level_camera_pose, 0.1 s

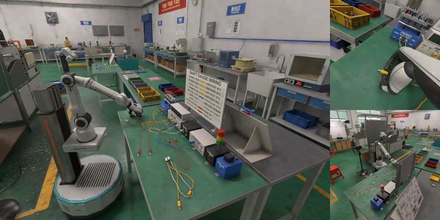R -286 737 1435, -13 96 26, 90 0 44, 5, tips 24 47 154, 25 86 156, 9 62 105, -14 57 94, -30 56 85. Base. Camera 1554, 0 42 91, 100 0 0
R428684609487596526590500544005t500500500i500500500m500500500r500500500l500500500 B500500500

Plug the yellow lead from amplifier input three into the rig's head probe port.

R428684609487596526590500544002t500502500i500496500m500501500l501500499
